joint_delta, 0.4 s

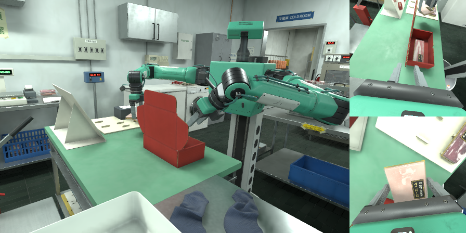R joints 95 68 -96 109 -86 89 -79, 526 -382 121, -4 3 -100, -87 -50 2, 104. L joints 82 38 -71 78 118 -79 -59, 678 128 220, -9 -69 -72, -99 13 0, 35. Torso joints 622. Base. Camera 1260 537 427, -73 -63 -26, -66 75 4

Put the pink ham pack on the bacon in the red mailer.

R503399497544479482236490 L501500500500500500501500 T499 B500500500
